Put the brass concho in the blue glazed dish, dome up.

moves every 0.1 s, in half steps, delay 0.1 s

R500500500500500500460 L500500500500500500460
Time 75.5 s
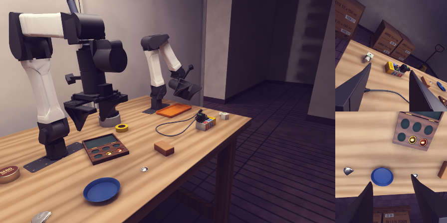C519 R446556382500600500555500584075 L538561513551513415424460448075

R500502507498498501460 L506492495507508493460
R500504517497494502460 L518482487516520481466
R501506529494488505460 L532470472525534467500
R503506538490482507467 L542460455532546455500
R503508545487480507500 L544456438533554447500
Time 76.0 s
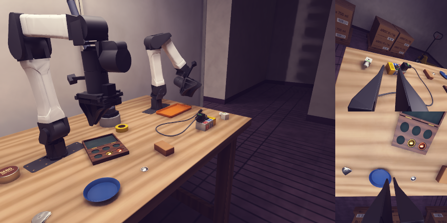C519 R446557386498600496549505587000 L543555509537518409410482460028

R500510547485478506500 L543460427531558441500
R495512548484478505500 L537468419527558438500
R492512547485478503500 L528476413523558436500
R490512547484478502500 L519482407519560437500
R487512544483476500500 L513488402513562436500
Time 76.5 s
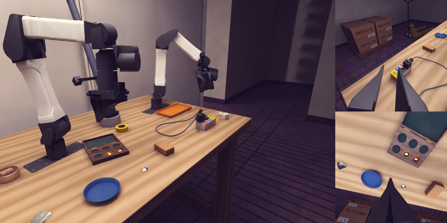C519 R445559398496599483532517593000 L551548490503528404406534508028

R488514541483476500500 L504494396509562437500
R489514540482476498500 L494498393506560436500
R487514539483476497500 L484504388501562437500
R484514536484476495500 L475514387497562438500
R486514535483476493500 L462518387493564439500
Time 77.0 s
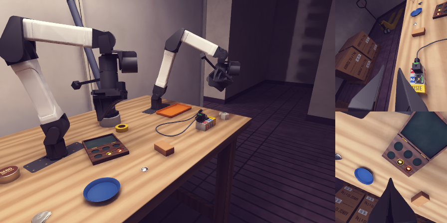C519 R442563407503595470513529595000 L549548465472538412451573548028

R489514533484476492500 L455520390489564441500
R489516533486476491500 L445524389487564441500
R487516529487474489500 L439530389482564441500
R487516529487476489500 L427536392480564445500
R488518528488476487500 L418540397476566446500
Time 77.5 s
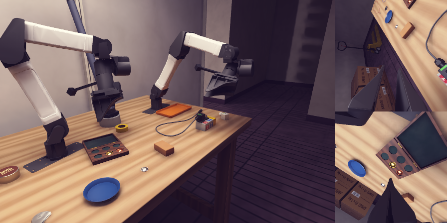C519 R439566415517591461496540592000 L535554439450548428517587546028

R488518528489476485500 L407542402472568448500
R489520525491474484500 L398542406469568451500
R489520525491476484500 L388542413469568453500
R489522525494476485500 L383542417466566456500
R488524524494476485500 L378544423465566459500
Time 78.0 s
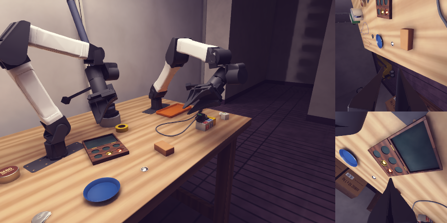C519 R437571421536584460483548586000 L511564418435556448565576501028

R488526524495474484500 L369546432465566461500
R488526524497474482500 L363550441463566465500
R489526525500476483500 L363552451462566468500
R489530525500476483500 L363554464464564471500
R489534525502476482500 L362556476466564473500
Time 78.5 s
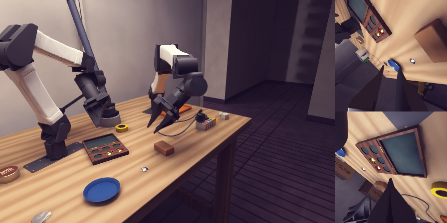C519 R434577427554578468473552581000 L479575405429563468568548444028

R490532520501478484500 L379552489469556478500
R493528515502484489500 L408542500477542485500
R496518508 L445530505487526492500
R498510504500496497500 L474514504
hold
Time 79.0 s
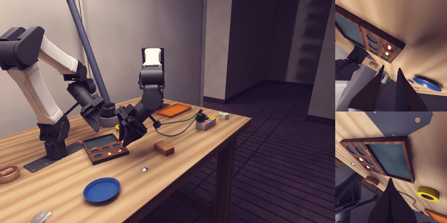C519 R432583430563573476468554578000 L460584405428566479551530419028

L500502500499500498500
hold
hold
R501502502 L499502498500500500500
R503512500 L500512497506502508500
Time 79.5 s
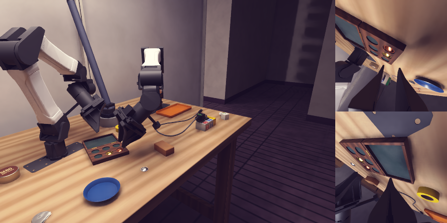C519 R432583430563573476468554578000 L460584405428566479551530419028

R503524500500502500500 L503524498510504517500
R503532500 L500532503514504519500
R503536500 L496530505515502514500
R503530500 L495524504510502507500
R503522500498500501500 L498516501506502505500
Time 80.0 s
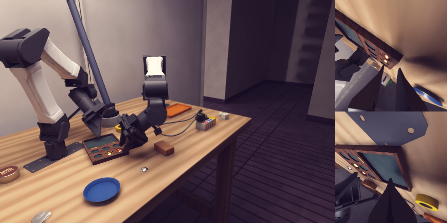C519 R433590430563573475468554578000 L460590405421560487545543422028

R502514499 L498510501
R502506499
hold
hold
R488514504503502508500 L497502502
R478526504507504513500 L494502509
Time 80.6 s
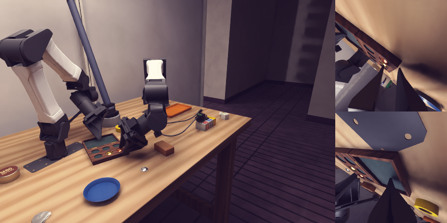C519 R433592430563574475468554578000 L459591405420559488544545422028

R479524498504506512500 L487500519507500503500
R481522491500506510500 L478498531515502507500
R485518489500506510500 L469494539521502509500
R485514489500504510500 L462488550528502512500
R483516490 L457488556532502514500
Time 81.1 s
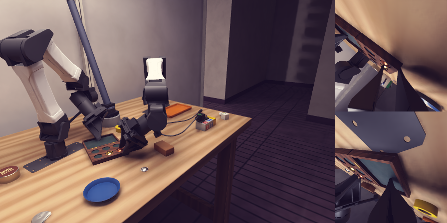C519 R432592429563573474468555577000 L458592407420559489544545422028

L455484560536502516500
R483516493501506512500 L456478559536500519500
L455470557532500521500
L455466560530500521500
R481518494 L456464562527500520500
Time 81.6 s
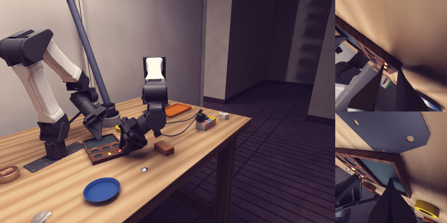C519 R433592429563573473468555577000 L457591408420559489543544422029

L455464567521498519500
R481516494 L453468571514498519500
L452470577511498519500
R482516496 L451476582511500519500
R480516497 L450480588511502519500
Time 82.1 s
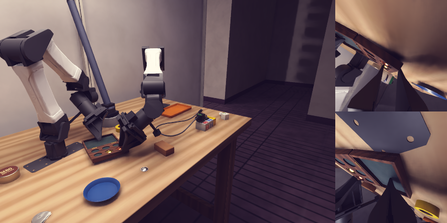C519 R433592429563573473468556577000 L457589408424560476547526416029

L450488591511504519500
R480518497504506512500 L450494595514506519500
R480518497 L450502598516508518500
L449508604518510519500
R480518500 L450514605521510519500
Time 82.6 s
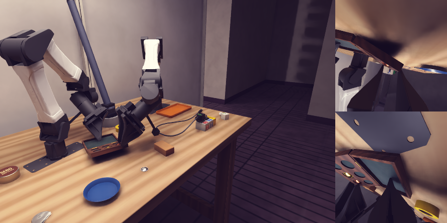C519 R433592429563573473468556577000 L457585409428556459549499413029

L452520604531510522500
hold
R479518498507506513500 L454532600551512522500
hold
hold
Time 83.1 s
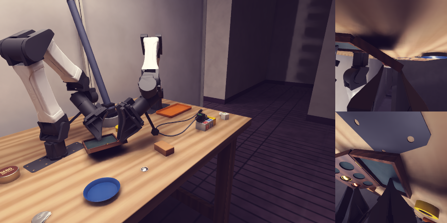C519 R433592429563573474468555577000 L456584410429551452549486414029

L454532607544512520500
L452530614535512517500
L452538618531512515500
R480520500 L455548619531512515500
R478520501505506514500 L456558620533512511500
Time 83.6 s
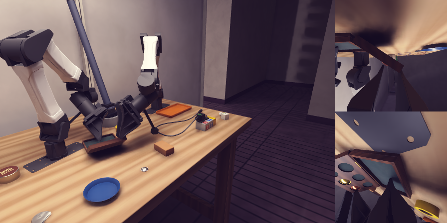C519 R433592429563573474468555577000 L456581412431546444548471417029

R480520502 L459566621537512507500
L464576620540512503500
R478522504508506514500 L465584619542512500500
L468592617540510498500
R479522505 L472600614542510497500
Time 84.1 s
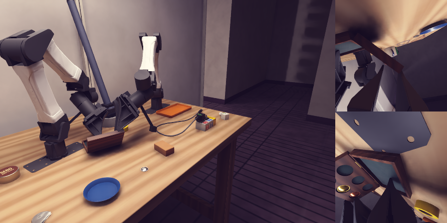C519 R433593429563573474468555577000 L453577416435537434542445428029

R477522506509506516500 L476608611541510495500
L480616606544508493500
R477522509 L484618601552506497500
hold
R477522506 L488622593
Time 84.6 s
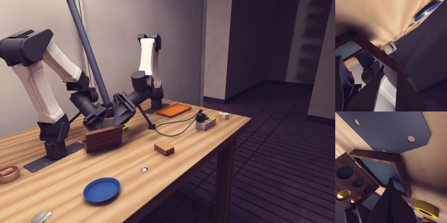C519 R433592429563574474467555577000 L452576418437531428536430439029

L488622590571504506500
R476522508511508515500 L488620590568504505500
R475524513513508515500 L490624591558504498500
R476526518516508515500 L490624591546506489500
R474526519 L493626589538506485500
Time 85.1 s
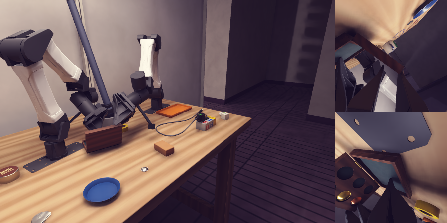C519 R433592429563574474468554577000 L451576420438528426532424444029

L495632585537504483500
L499634580537502483500
L502638575539500482500
L506638567538498480500
L510640562538496480500
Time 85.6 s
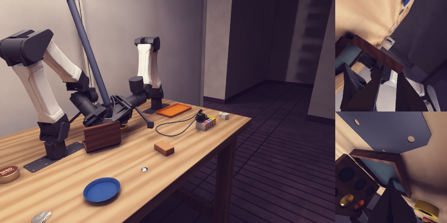C519 R433592429563574474468555577000 L449575423440517422520409464029

L511640556536496479500
L512638551538494480500
L514638544545494484500
hold
hold
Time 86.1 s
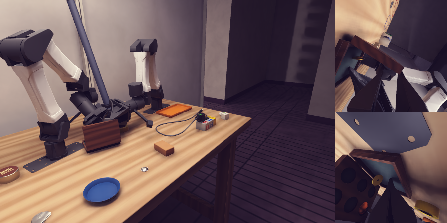C519 R433592429563574474468555577000 L448575426441510420511403480029

hold
hold
hold
hold
hold
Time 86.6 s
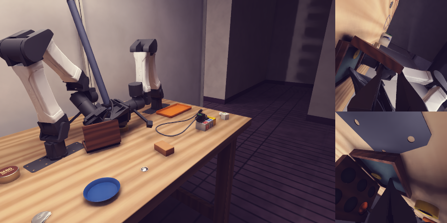C519 R433592429563573474468555577000 L448575426441510420511403480029

hold
hold
hold
L522638531
L524638527
L524640527569492497500
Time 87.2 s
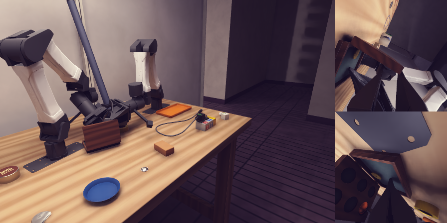C519 R433592429563573474468555577000 L448575425441509420511403480029

R475526516515508517500 L524640530576492502500
R475526513 L521642532585492505500
R475526513513508515500 L517642534591494510500
R475526510 L515644538595496512500
R475526510511506515500 L511642546597498514500
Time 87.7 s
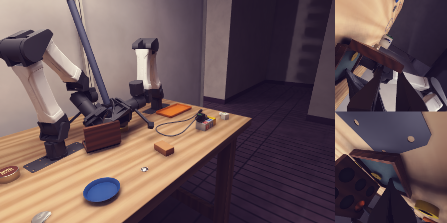C519 R433592429563573474468555577000 L450575422440515421518407468029

R475524510 L509640550598498516500
R477524509 L504634556597500518500
R477524506509508516500 L499630563598502520500
R477522506 L494626566600504522500
L489620570601506523500
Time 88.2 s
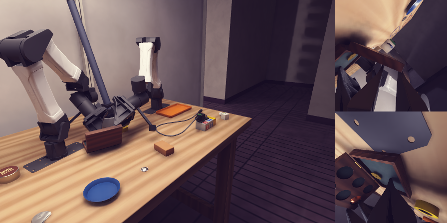C519 R433592429563573474468555577000 L453577417438527426532423445029

R478522504508506514500 L485612575600506526500
L480604578598508530500
R480520502507506513500 L477598581597510531500
L474592583595512532500
R480520502505506514500 L471586586593512534500
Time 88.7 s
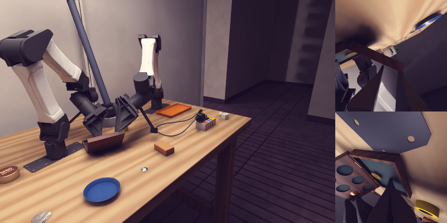C519 R433592429563573474468555577000 L455580414435537434541444428029

R480520500 L466580586590512536500
R479518498504506512500 L464574587590512536500
R480518500 L462566587589512534500
R480518497 L460560588591512533500
L457550588589512532500
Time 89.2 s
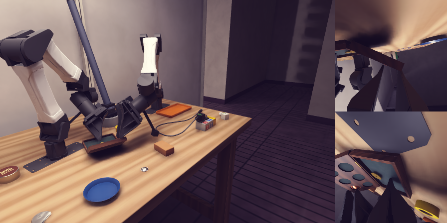C519 R433592429563573474468555577000 L456583411431545443547468418029

R480518497504506512500 L456542589588512533500
L454534587586510534500
R480518497 L453528586585510535500
R479518495501506512500 L452520584585510535500
L453514581582510535500
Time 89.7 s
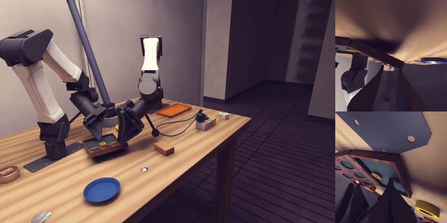C519 R433592428563573473468556577000 L457587409429557459549499413029

R481516494 L453506578580510536500
L452500574579508537500
L452494570577506538500
R479518495502504513500 L452488567574506538500
L453482561571504537500
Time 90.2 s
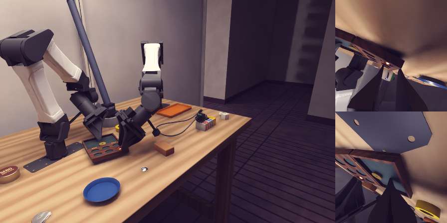C519 R433592428563573473469556577000 L457590408425561475548525416029

R481516494 L453478558569504537500
L453478558561502533500
R479516495 L457484556550502528500
R477520502505506514500 L467492546536500523500
R476520508508506514500 L477498534525500517500
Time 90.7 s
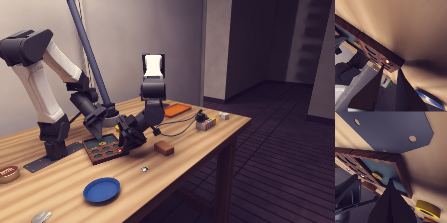C519 R433592429563573473468556577000 L457591407421561488544542421028

R477520512511506515500 L491498521515498511500
R479518515512506513500 L500496510507498507500
R479518515 L501498509
L498498511509498506500
R478518514512506513500
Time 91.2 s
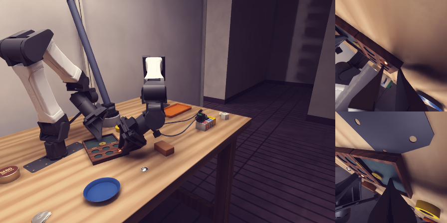C519 R433592429563573474468555577000 L458592406420559488544543421028

hold
R481516514 L497496510504500502500
R490502507507504507500 L506484501496500498500
R498486501504500502500 L518466497489498491500
R500468500503500500500 L538438519489490481500
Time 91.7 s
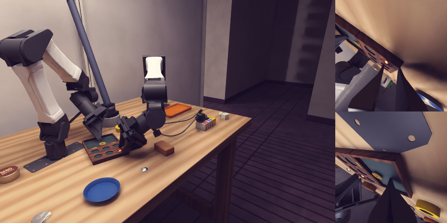C519 R433591429564573474469555578000 L460589406422561485546540420028

R500460500502502503500 L562418551494480475500
R502466499501514509500 L579414579501472470500
R502476496503526518500 L588424594502470469500
R503484493504538526500 L595436604504470468500
R503488493508548531500 L597448610504472468500
